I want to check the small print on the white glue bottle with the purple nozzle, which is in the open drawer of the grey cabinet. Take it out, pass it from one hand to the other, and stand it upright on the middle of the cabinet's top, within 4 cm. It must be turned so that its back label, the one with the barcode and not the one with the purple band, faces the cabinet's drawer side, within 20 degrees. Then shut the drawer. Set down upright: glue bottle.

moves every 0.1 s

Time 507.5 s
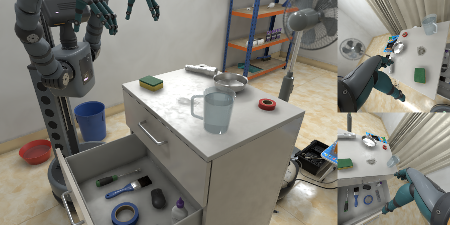C531 R445541448500600500599500486096t515488623i521606624m504606625r487607622l472604602e387545465 L473547525500600500401500514096t515512623i521394624m504394625r487393622l472396602e420544569

R499500501 L499500502
R500502500t500506501i500494501m500494500r500494500l500496502
R501506497502501499500t500511501i500489501m500488500r500488500l500491504
R504513493505502497500t500511501i500488501m500488500r500488500
R507521488507503496500t500512500i500488500m500488500r500488500
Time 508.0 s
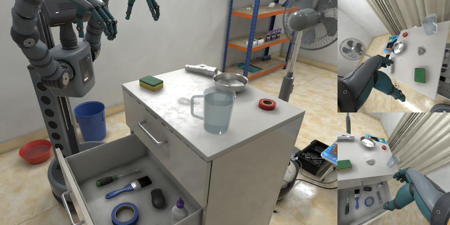C531 R447545446503600505599498484080t515499624i521594626m504594625r488595622l472596606e385548462 L473547525500600500401500514096t515512623i521394624m504394625r487393622l472396602e421544569

R509529484509505495500t500512500i500489500m500488500r500488500l501495503
R510536481512506495500t500501500i500501500m500499500r500494500l501494503
R510540479513507494500t500513500i500495500m500496500r500494500l501490503
R511542478512508494500t500503500i500497500m500497500r500498500l500493501
R510543479512507495500i500497500r500497500l500495500
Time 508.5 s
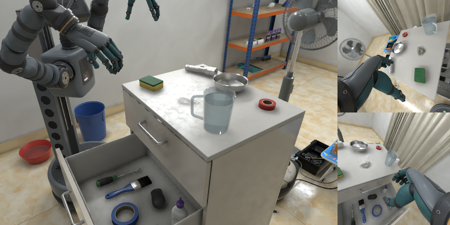C531 R454567434514595526595494470058t515512625i521584626m504585625r488584622l473585609e377564446 L473547525500600500401500514096t515512623i521394624m504394625r487393622l472396602e421544569

R509544479512508496500t500501500i500499500m500499500
R508544480511509496500t501516498i500493499m500496499
R508544481510509496500t500501500i500498500m500498500
R508545482509509497500t500505500i500496500m500496500
R508546483508509497500t499492500i500502500m500500501
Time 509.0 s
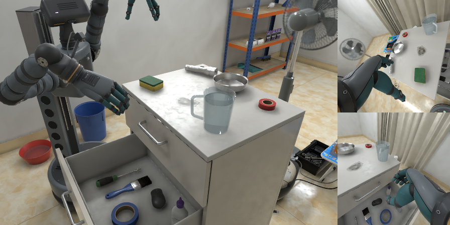C531 R460592424526587542588496453049t515517624i521581626m504581625r488583622l473585609e375586436 L473547525500600500401500514096t515512623i521394624m504394625r487393622l472396602e421544569

R509547485508509497500t500495500
R510548486507509498500m500501500
R511547487506510498500
R512547488506510498500
R513547490505510499500e502529504
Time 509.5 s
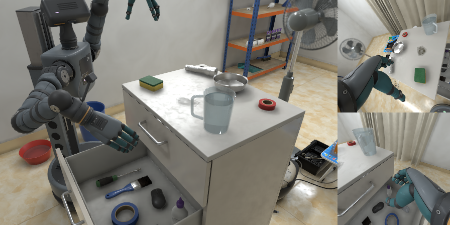C531 R467618416538579547578500438056t515512624i521582625m504582625r488583622l473585609e378613435 L473547525500600500401500514096t515512623i521394624m504394625r487393622l472396602e421544569

R514546491504510499500
R515545493503509499500
R517545494502509499500
R518544495501509499500
R519543496501509499500
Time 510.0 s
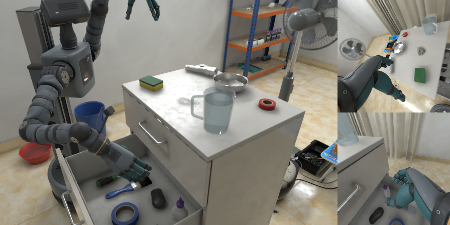C531 R477644412547576544566502425056t515512624i521582625m504582625r488583622l473585609e380624438 L473547525500600500401500514096t515512623i521394624m504394625r487393622l472396602e421545568

R521543497501510499500
R523542498500510499500
R524542498500509499500
R525542499499509498500
R525540500499509499500
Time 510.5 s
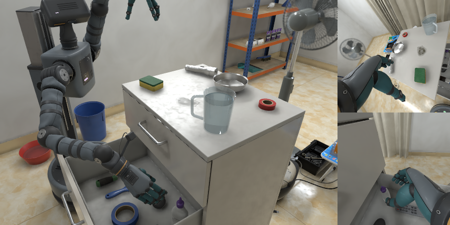C531 R491668410556575536553501415056t515512624i521582625m504582625r488583622l473585609e390636444 L473547525500600500401500514096t515512623i521394624m504394625r487393622l472396602e421545568

R524535501499508499500
R519526501498506499500
R511517501498504500500
R505507500
hold
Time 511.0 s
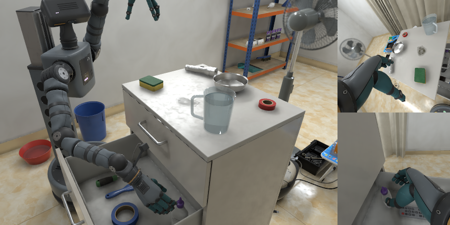C531 R499679410559575530546500411056t515512624i521582625m504582625r488583622l473585609e400641450 L473547525500600500401500514096t515512623i521394624m504394625r487393622l472396602e421545568

hold
R499499501
hold
hold
R499498502
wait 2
Rt500501500i500499500m500499500l500499500
R500501502t500505500i500495500m500495500r500495500l500494500
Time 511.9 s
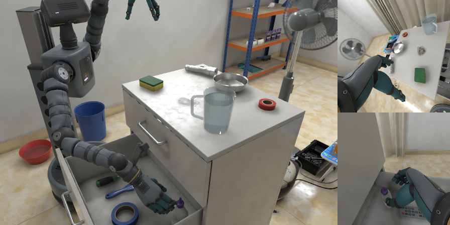C531 R499679410559575530546500411055t515512624i521582625m504582625r488583622l473584609e400641450 L473547525500600500401500514096t515512623i521394624m504394625r487393622l472396602e421545568

R503504502500501500500
R507509504t500501500i500499500m500499500r500495500
R510512505500502499500t500509499i500496499m500498499
R513516505500503499500t500501500i500498500m500498500
R514518506500503500500t500506500i500496500m500497500
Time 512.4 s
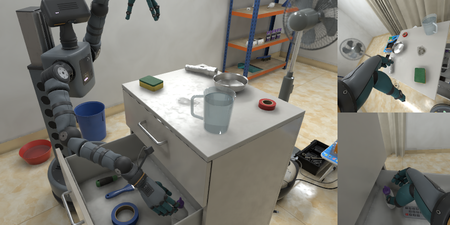C531 R503685411560575529543500410042t515520624i521576625m504577625r488577622l473579609e406643453 L473547525500600500401500514096t515512623i521394624m504394625r487393622l472396602e421545568

R513516506t500498501i500500501m500499501
R511513505500502500500t500498500
R507510504
R504506503
R501501502499501500500
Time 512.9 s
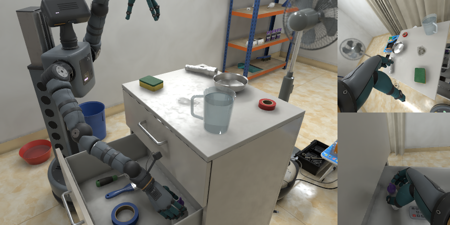C531 R509692413560575527541500409044t515517624i521576626m504576626r488577622l473579609e415642458 L473547525500600500401500514096t515512623i521394624m504394625r487393622l472396602e421545568

Rm500500499
hold
Rt500503501i500496500m500496500r500497500l500497500
Rt500508500i500494500m500491500r500491500l500495500
Rt500510500i500494500m500493500r500490500l500495500
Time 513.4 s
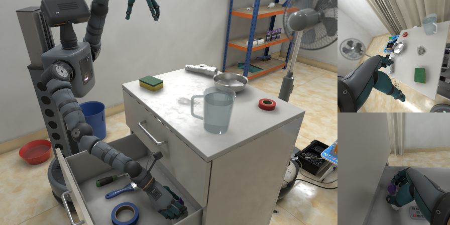C531 R509692413561575526540500408038t515520625i521573626m504572625r488574622l473576609e415642458 L473547525500600500401500514096t515512623i521394624m504394625r487393622l472396602e420545568

Rt500505500i500494500m500495500r500495500l500495500
Rt500504500i500495500m500497500r500497500l500495500
Rt500506499i500496499r500495500l500492500
Rt501516495i500492497m500496498
Rt501512497i500495498m500498499
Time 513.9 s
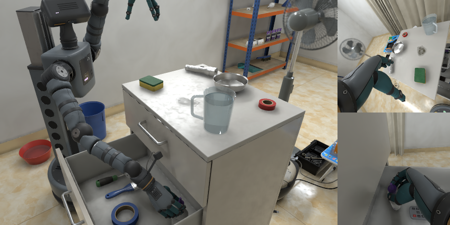C531 R509692413561575526540500408025t515527624i521567625m504567625r488564622l472566609e415642458 L473547525500600500401500514096t515512623i521394624m504394625r487393622l472396602e421545568

Rt501511497i500493498m500495498r500497500l500497500
Rt501513497i499490498m500493499
Rt502515496m500493498l500498500
hold
Rt501512497i500493499m500496499
Rt501509498i500495499m500497499
Rt501507498i500496499
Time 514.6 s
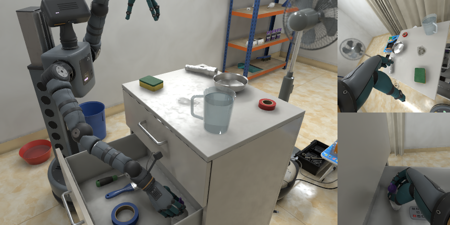C531 R509692413561575526540500408024t515528624i521566626m504566625r488561622l472563609e415642458 L473547525500600500401500514096t515512623i521394624m504394625r487393622l472396602e421545568

Rt501505499i500497499m501498499
Rt501503499i500498499
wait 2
Rt501507498i500496499
R499498502t501511498i500494499m500496499
Rt502521494i499489497m500494498
R499497502t504533487i499483494m500490496
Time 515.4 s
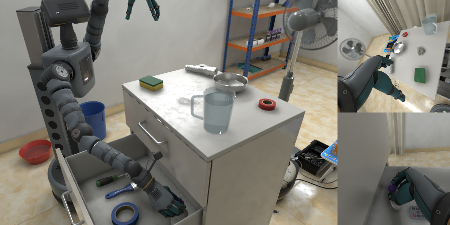C531 R509692414561575526540500408023t515528624i521566625m504566625r488561622l472563609e415642458 L473547525500600500401500514096t515512623i521394624m504394625r487393622l472396602e421545568

R499496501t504536485i499480493m500488496
R499494501t505536484i499479492m500487495r500499500l500499500
R497492501i499478492
R495489500
R492488498500499500500
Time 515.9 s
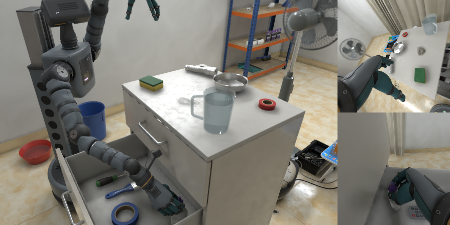C531 R508689413560575527540500408022t515530624i520566625m503567625r488560622l472562609e412643457 L473547525500600500401500514096t515512623i521394624m504394625r487393622l472396602e420545568

R488486496500498500500
R482485494500497500500
R478485492500497500500
R479486492
R481487494500498500500
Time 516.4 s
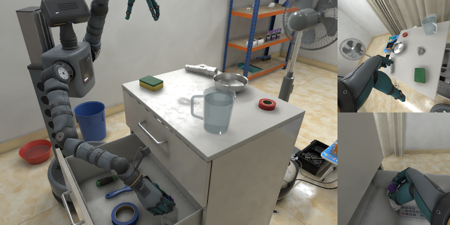C531 R498683409559575529544500410022t515530624i520566625m503567625r488560622l472562609e402643451 L473547525500600500401500514096t515512623i521394624m504394625r487393622l472396602e420545568

R485488496501498499500
R490491497501498499500
R495494499500499500500
R498496500
hold
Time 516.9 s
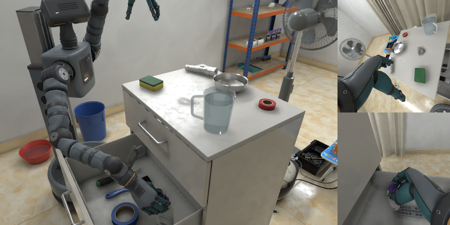C531 R495680407559575531546500411022t515530624i520566625m503567625r488560622l472562609e397641449 L473547525500600500401500514096t515512623i521394624m504394625r487393622l472396602e421545569

hold
Rt504534485m501486495
R498497501 L500501502500500499500t500495501i500505501m500506500r500506500l500504502
R496494502 L503502503500501498500t500489501i500511501m500511500r500511500l500508504
R493489502500500499500 L509503506501503496500t500489501i500512501m500512500r500512500l500508504
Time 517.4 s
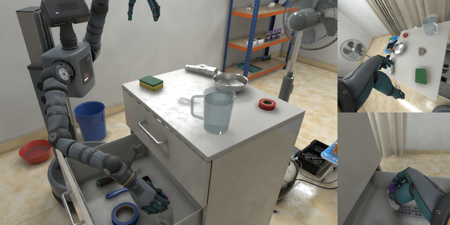C531 R494678408559575531546500411022t514530624i520566625m503567625r488560622l472562609e396641449 L475548525502600501401502516087t515504624i521403626m504402625r488401622l472401605e420544570

R489484502500500498500 L515505509502504493500i500505500m500499500r500506500e506495522
R486479502500500497500 L521507510502505491500t500489501i500505501m500502500r500506500l501505502e510496527
R483477503501500497500 L525508511503507490500t500498500i500501500m500503500r500502500e514499527
R481474502501500497500 L527508512503508488500t500498500i500503500m500505500r500503500e514502527
R481472502501500497500 L528509513503508487500m500505500e513504527
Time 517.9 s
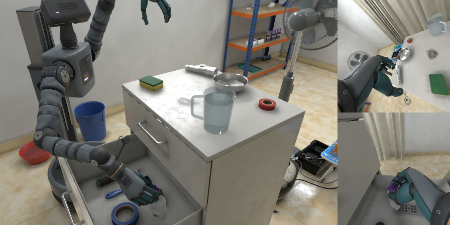C531 R486667408563571531545499411022t514530624i520566625m503567625r488560622l472562609e385639445 L489552531521598505406519528074t515497625i521409626m504407625r488408622l473407608e425542585

R480469502501501497500 L528510514503508487500t500488500i500504500m500503500e515506527
R479466501501501497500 L529511514502509487500t500500499i500500499m500502500
R478464501501501496500 L528512515502510487500t500493500i500504500m500502500
R478463501502501496500 L526513515502510487500t500506500i500499500m500501500l500501501
R478462501502501497500 L523513514501510487500i500499500
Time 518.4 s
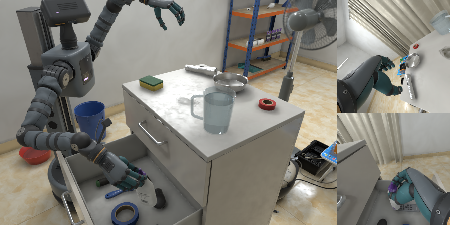C531 R475648408568566531543498410022t514530624i520566625m503567625r488560622l472562609e372634443 L506558538545589504420539546067t515493625i521411626m504410625r488409622l473408608e432546602

R478461500501501497500 L520514513500510488500
R479460500502502496500 L517514512498510489500l500499500
R479458499503503496500 L514515511497510490500l500499500
R480456500503503497500 L510515510497510492500
R481456501503503497500 L506516508496510493500
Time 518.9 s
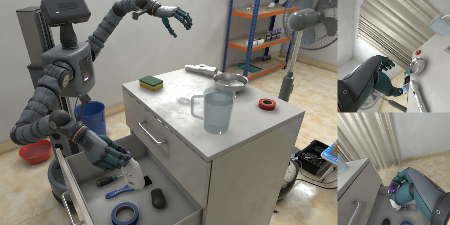C531 R464625408573561530538499408022t514530624i520566625m503567625r488560622l472562609e367632443 L515566543561579490439554558071t515496625i521410625m504410625r488409622l473408608e436554618

R484457502503504497500 L501516505494510494500
R487458503503504498500m502485494e501485493 L497515503493509497500e502514518
R489462504503504498500 L493513500492507499500
R492466506503505499500 L489511497491506500500
R495467508503505499500 L487512494490505502500
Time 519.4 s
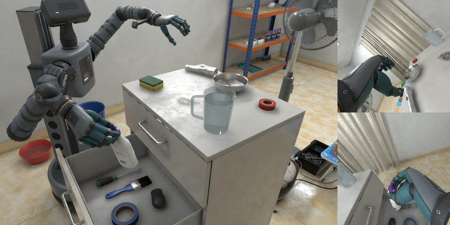C531 R458604410578557527530504405022t514530624i520566625m504567625r488560622l472562609e368625440 L512573542561573470450565557071t515496625i521410625m504410625r488409622l473408608e437562628

R497467511503505499500 L485512491488504504500
R499469514503506499500 L482511489487503505500
R502471516503506500500 L480510487486502506500
R504473518503506500500 L480510484485501507500
R506476519503506500500 L480509482485500508500
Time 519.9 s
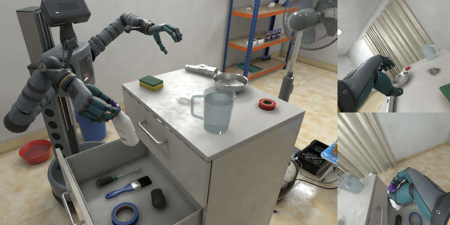C531 R459589418581555521519509402022t514530624i520566625m504567625r488560622l472562609e372613436 L501579533552568449445573541071t515496625i521410625m504410625r488409622l472408608e441571632

R507479520503506501500 L481508482485499508500
R508481522503506501500 L481507481485498508500
R509483523503506500500 L482506480484498509500
R510486524503505500500t505534486 L482505480484497509500e515509483
R510487525503505501500 L483505479485496508500e515506479
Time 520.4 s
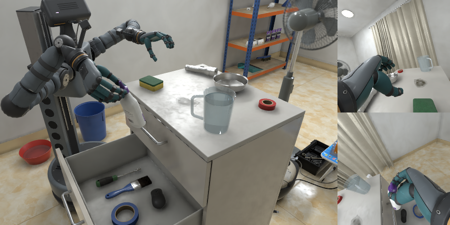C531 R465580430582556515508515401022t514530624i520566625m504567625r488560622l472562609e375597435 L491583521545558432432571516071t515496625i521410625m504410625r488409622l473408608e449578626

R511488525502505501500 L484504478485496508500
R512489526502505501500 L485504479485495509500
R512490527502505501500 L486504479485494508500
R512491527502505501500e516469509 L487504478486494508500
R512492527503505502500e519471511 L487503477486494508500
